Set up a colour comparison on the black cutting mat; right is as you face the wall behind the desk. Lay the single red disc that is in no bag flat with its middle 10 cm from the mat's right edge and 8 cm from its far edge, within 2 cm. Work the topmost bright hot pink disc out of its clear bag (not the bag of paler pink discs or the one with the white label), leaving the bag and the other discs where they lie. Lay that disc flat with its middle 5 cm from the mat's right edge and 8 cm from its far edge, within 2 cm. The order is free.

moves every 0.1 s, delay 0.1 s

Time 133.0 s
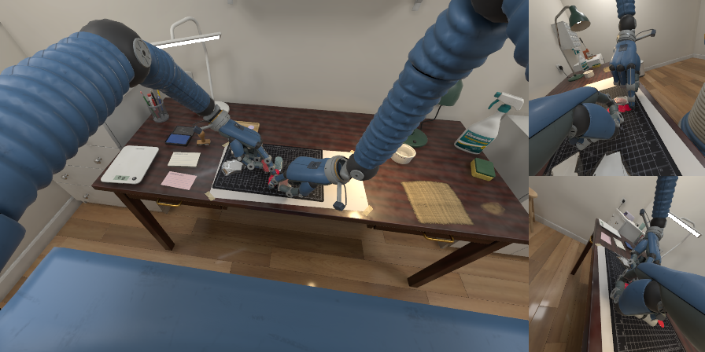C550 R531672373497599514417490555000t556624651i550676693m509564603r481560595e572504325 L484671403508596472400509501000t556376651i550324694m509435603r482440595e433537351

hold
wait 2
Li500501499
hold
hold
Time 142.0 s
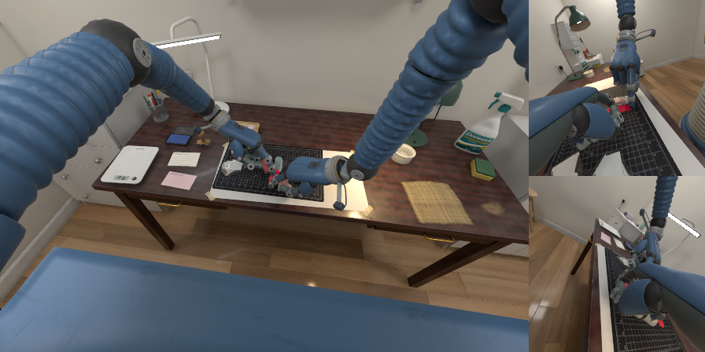C550 R531672373497599514417490555000t556624651i550675693m509564603r481560595e572504325 L484671403508596472400509501000t556376651i550324693m509435603r482440595e433537351

hold
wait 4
Ri499500501
hold
hold
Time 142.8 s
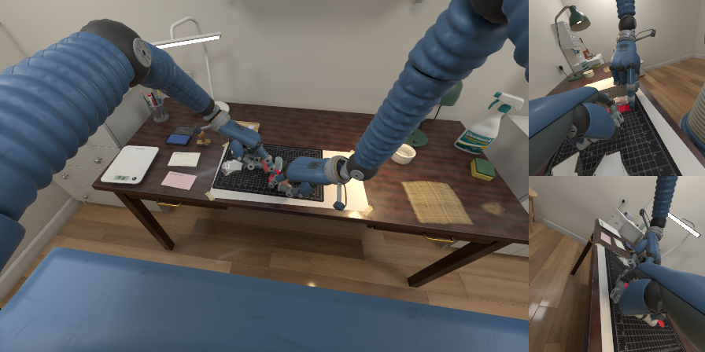C550 R531672373497599514417490555000t556624651i550676694m509564603r481560595e572504325 L484671403508596472400509501000t556376651i550324693m509435603r482440595e433537351

Ri500501500
Ri500501499
Ri501502499
Ri501501499
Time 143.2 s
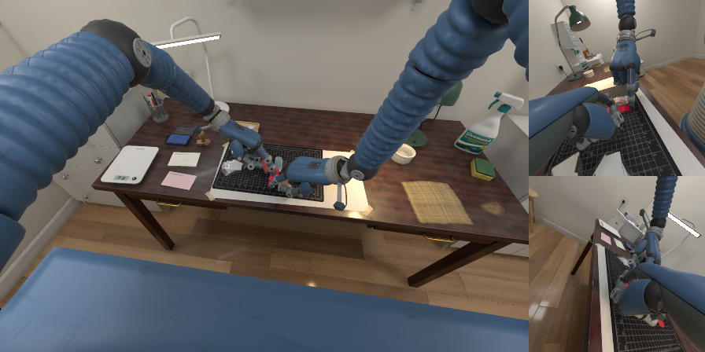C550 R531672373497599514417490555000t556624651i550678693m509564603r481560595e572504325 L484671403508596472400509501000t556376651i550324693m509435603r482440595e433537351

R500499499i501499500
hold
Ri500497500
hold
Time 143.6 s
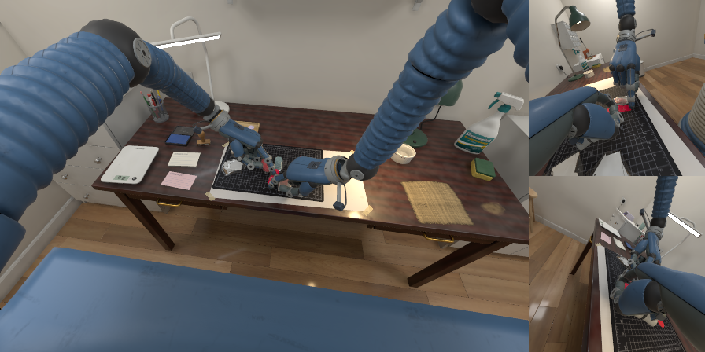C550 R531672373497599513417490555000t556624651i550677693m509564603r481560595e572504325 L484671403508596472400509501000t556376651i550324693m509435603r482440595e433537351

hold
Ri500497501
Ri499496502
hold
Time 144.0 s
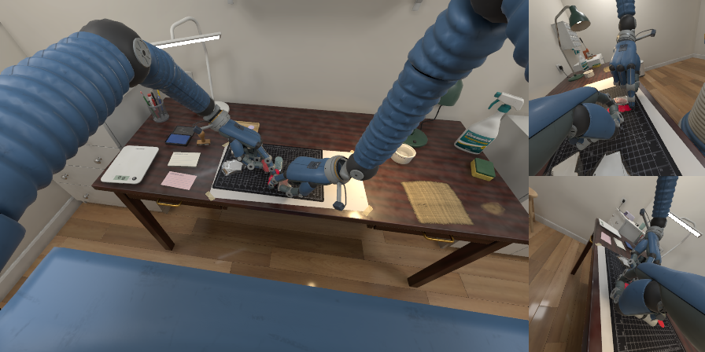C550 R531672373497599513417490555000t556624651i550675693m509564603r481560595e571504325 L484671403508596472400509501000t556376651i550324693m509435603r482440595e433537351

hold
Ri500499501
hold
hold
